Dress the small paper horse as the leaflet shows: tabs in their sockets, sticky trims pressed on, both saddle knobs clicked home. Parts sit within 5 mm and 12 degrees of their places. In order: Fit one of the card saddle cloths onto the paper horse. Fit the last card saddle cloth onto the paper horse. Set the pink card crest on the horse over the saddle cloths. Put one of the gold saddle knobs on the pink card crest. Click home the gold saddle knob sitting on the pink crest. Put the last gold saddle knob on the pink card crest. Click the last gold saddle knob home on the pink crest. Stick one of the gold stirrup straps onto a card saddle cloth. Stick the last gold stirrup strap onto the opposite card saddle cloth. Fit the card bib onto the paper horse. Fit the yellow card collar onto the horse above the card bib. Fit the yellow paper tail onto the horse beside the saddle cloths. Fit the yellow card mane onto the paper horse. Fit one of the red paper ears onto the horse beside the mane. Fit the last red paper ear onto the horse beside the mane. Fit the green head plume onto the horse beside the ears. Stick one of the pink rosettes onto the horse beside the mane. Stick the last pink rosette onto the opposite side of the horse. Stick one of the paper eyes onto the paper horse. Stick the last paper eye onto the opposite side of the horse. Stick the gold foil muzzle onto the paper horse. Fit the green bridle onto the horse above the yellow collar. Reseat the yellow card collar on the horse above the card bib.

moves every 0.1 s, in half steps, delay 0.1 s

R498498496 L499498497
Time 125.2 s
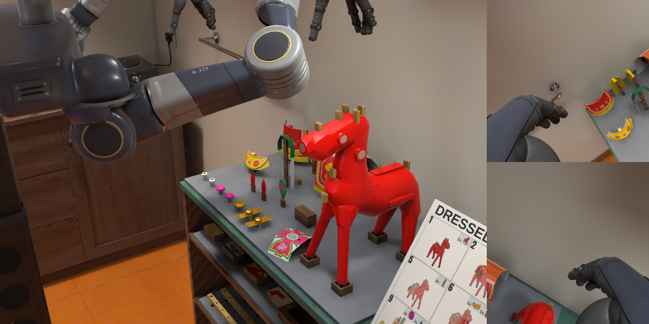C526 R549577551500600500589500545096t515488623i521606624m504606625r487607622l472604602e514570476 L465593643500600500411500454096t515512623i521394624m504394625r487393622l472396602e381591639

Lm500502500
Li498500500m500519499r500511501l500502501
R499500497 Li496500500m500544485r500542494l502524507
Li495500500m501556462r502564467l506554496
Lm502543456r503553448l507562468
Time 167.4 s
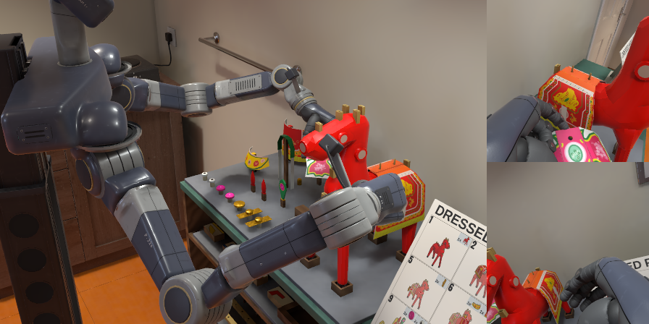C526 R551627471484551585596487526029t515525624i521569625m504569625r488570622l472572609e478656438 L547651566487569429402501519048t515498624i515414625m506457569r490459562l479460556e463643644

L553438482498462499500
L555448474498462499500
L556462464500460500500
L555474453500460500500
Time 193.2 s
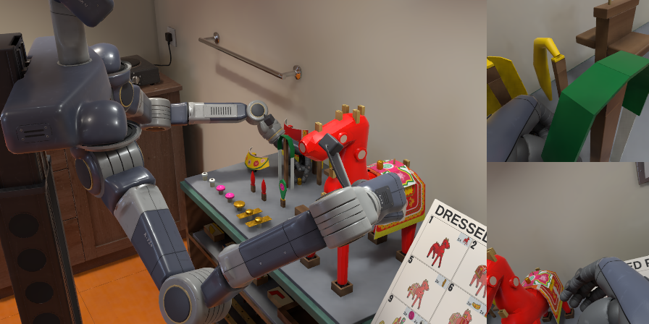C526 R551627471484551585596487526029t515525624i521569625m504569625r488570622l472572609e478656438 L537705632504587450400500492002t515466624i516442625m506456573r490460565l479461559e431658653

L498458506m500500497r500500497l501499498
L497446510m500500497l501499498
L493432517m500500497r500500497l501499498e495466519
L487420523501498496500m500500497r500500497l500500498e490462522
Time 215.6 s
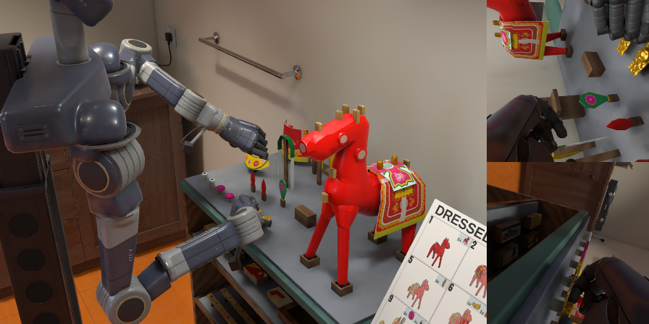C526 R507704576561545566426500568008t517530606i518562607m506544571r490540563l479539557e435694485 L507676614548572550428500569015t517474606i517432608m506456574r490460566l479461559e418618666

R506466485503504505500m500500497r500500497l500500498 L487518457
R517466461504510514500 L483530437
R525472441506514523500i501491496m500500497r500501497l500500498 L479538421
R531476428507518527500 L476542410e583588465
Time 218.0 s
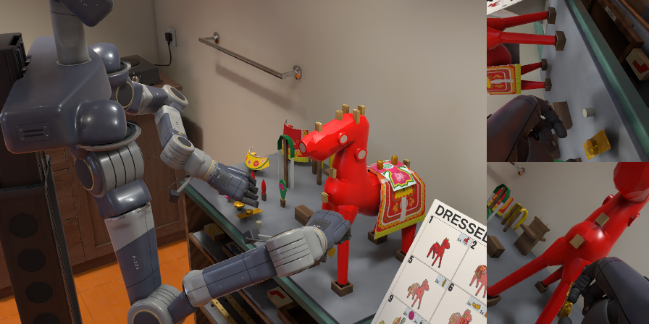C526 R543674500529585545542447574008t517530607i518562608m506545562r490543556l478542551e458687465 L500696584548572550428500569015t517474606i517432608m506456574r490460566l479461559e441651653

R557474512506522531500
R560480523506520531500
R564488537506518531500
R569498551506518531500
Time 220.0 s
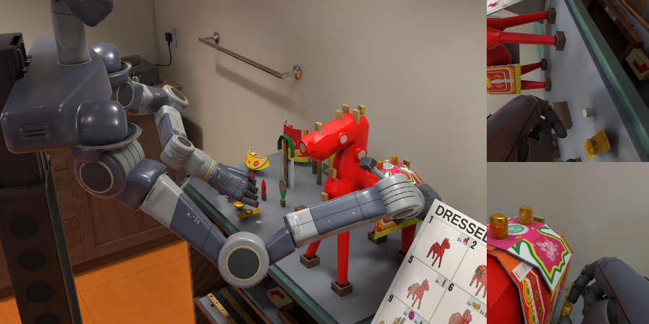C526 R588673524496587550584476549008t517530607i518562608m506545562r490543556l478542551e497660470 L500696584548572550428500569015t517474606i517432608m506456574r490460566l479461559e441651653

L498500501
hold
hold
hold
L501510502
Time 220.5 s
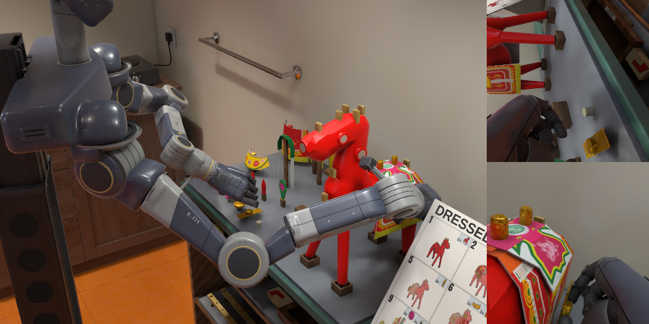C526 R588673525496587550584476549007t518531606i518563609m506545562r490543556l478542551e498660470 L500696584548572550428500569015t517474606i517432608m506456574r490460566l479461559e441651654

L503524503
Ri502489495 L503530505500502500500
L503528505
L503524505
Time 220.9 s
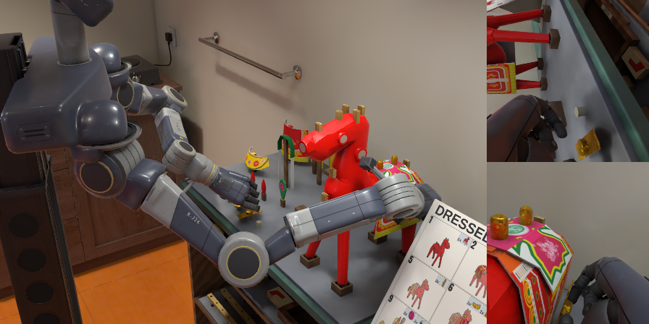C526 R588673525496587550584476549006t518532605i518562608m506545562r490543556l478542551e498660470 L500700585548572550428500570015t517474606i517432608m506456574r490460566l479461559e440652654

L501518502
hold
hold
L498500499
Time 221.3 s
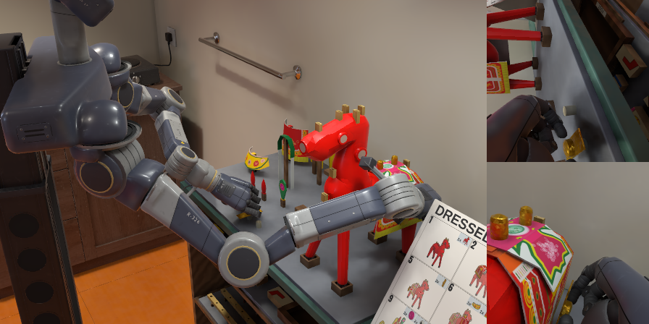C526 R588673525496587550584476549006t518532605i518562609m506545562r490543556l478542551e498660470 L501704586548572550428500570015t517474606i517432608m506456574r490460566l479461559e439653654

hold
Lt501496500i501504500
Lt501495500i501505500
Li500505500
Li500505500
Lt499500500i500505500
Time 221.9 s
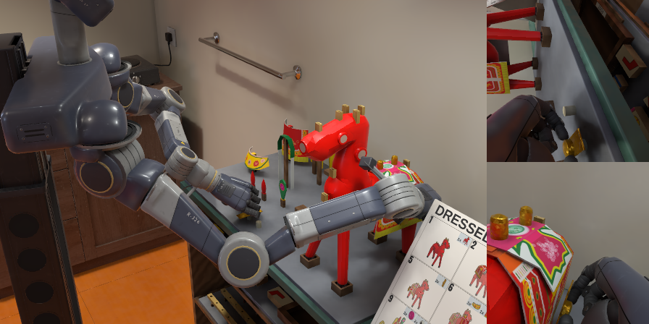C526 R588673525496587550584476549006t518532605i518562609m506545562r490543556l478542551e498660470 L501705586548572550428500570009t518470606i518436608m506456574r490460566l479461559e439653654

Lt500501499i501502499
Lt500497498i501505497m500500498r500499498l500500498
Rt501507497 Lt501494497i502507495m500500497r500500497
L498496501i501508496m500500497l501500497
L498484501t501492497i502510496m500500497r500500497
L501472498m500500497r500500497l501499498
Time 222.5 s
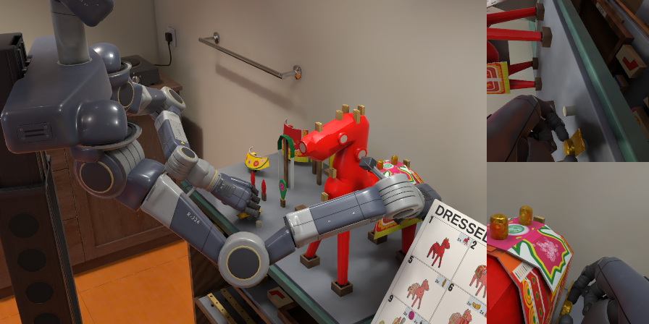C526 R588673525496587550584476549006t518532606i518562609m506545562r490543556l478542551e498660470 L501704586548572550428500570008t518470606i518438607m507456571r490460563l479461557e439652654

L512468495492494500500m500500497l501499498e511492499
L523468492483488501500t500492496m500500497r500500497l500500498
L534472491476484504500m500500497l500500498
L539478488472482504500
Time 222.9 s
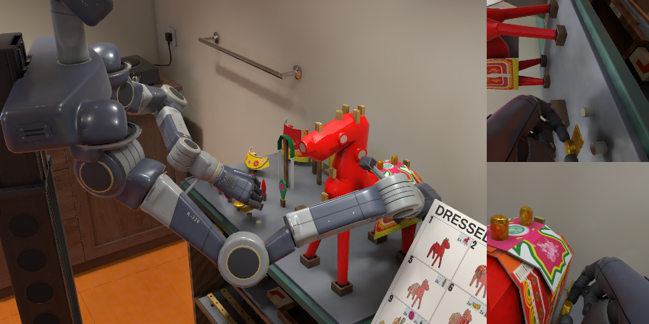C526 R588673525496587550584476549006t518532606i518562609m506545562r490543556l478542551e497660470 L504698585546575547425504566007t518470607i519438608m507456568r490460561l479460555e441651654

L541480487470480504500i501510495m500500497r500499497l500499498
L541480489468480503500
Rt500507498i502489494 L541480489468480503500
L539480488470482504500m500499498r499499499l500499499
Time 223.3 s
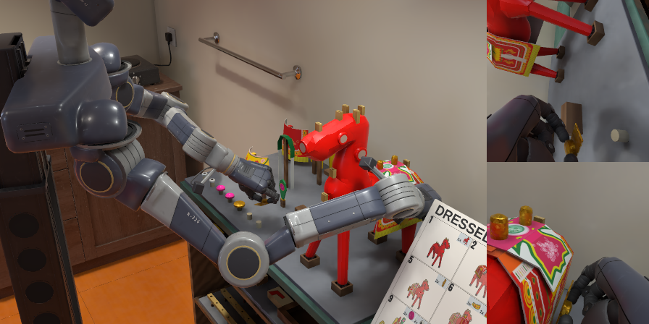C526 R588673525496587550584476549006t518532606i518562609m506545562r490543556l478542551e497660470 L513694582536586535416514553007t518469606i518438609m507456564r490459557l479459552e442656651

L539480488470482504500
L541480489470480504500e519512483
L541480489470480504500r500498499l500500499
L540482491470480504500
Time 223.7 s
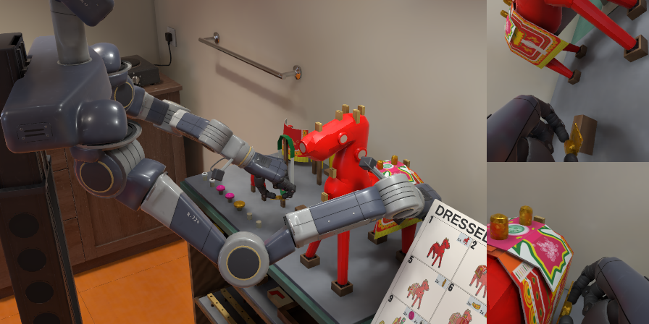C526 R588673525496587550584476549006t517532606i518561609m506545562r490543556l478542551e497660470 L522690578529594518409521535007t518469606i518438609m507455563r490458557l478458551e445659647

L540482491470480504500
R496498501 L539482488470482502500
L539480488468482501500
L538482490468480503500e518506480
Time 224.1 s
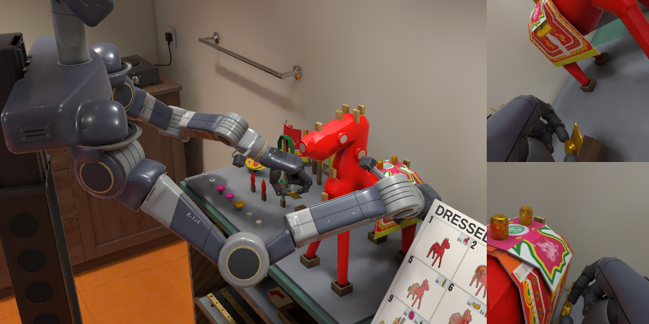C526 R588673525496587550584476549006t517532606i518561609m506545562r490543556l478542551e497660470 L531686575524597500404524516007t518469606i518438609m507455562r490457556l478458551e448662642

L538482490470480504500
L540482491470480504500
L539482488470480504500
L539482488470482504500
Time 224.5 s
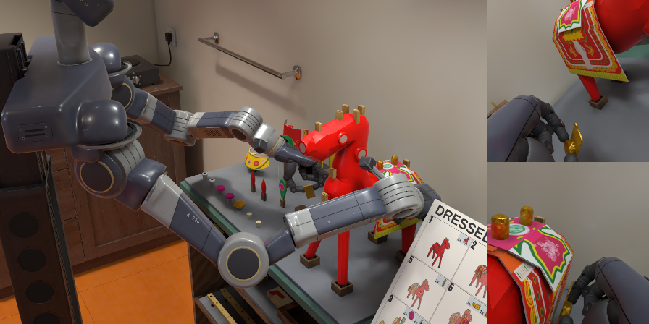C526 R588673525496587550584476549006t517532606i518561609m506545562r490543556l478542551e497660470 L540683572522596480402522496007t518469606i518438609m507455562r490457556l478458551e452664638

L538484490470482504500
L536484490470480502500
L537482488470480502500
L538482490470480504500e522498481
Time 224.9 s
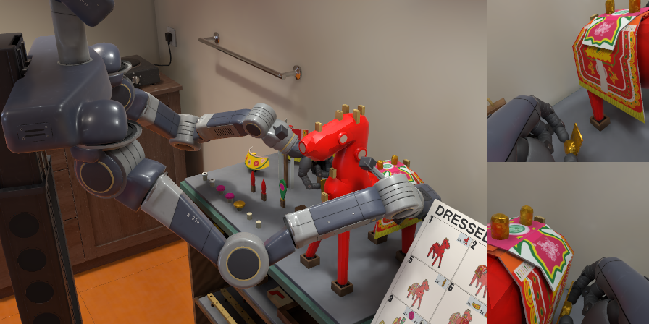C526 R588673525496587550584476549006t517532606i518561609m506545562r490543556l478542551e497660470 L549679569523590462404515477007t518469606i518438609m507455562r490457556l478458551e456665632

L538484490470480504500e522496481
L536484490470480504500e519498478
L537484488470480504500e519500476
L537484486470482502500e520498474
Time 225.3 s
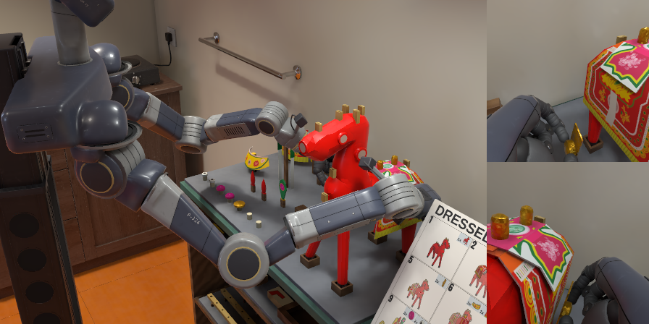C526 R588673525496587550584476549006t517532606i518561609m506545562r490543556l478542551e497660470 L558675566527580446408504460007t518469606i518438609m507455562r490457556l478458551e461665628

L536486477477486502500
L532490468483488501500
L526496468
L516498473498498499500
